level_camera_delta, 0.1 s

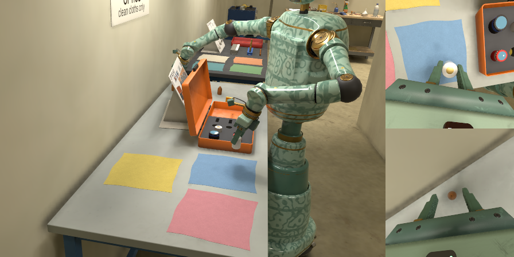R -87 632 2246, -40 89 23, 52 1 85, 60. L 203 600 1283, -29 94 18, 51 -1 86, 33. Base. Camera 726, 2 40 92, 100 -5 0

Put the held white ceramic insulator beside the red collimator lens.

R500500500 L502500509500500500467 B500500500
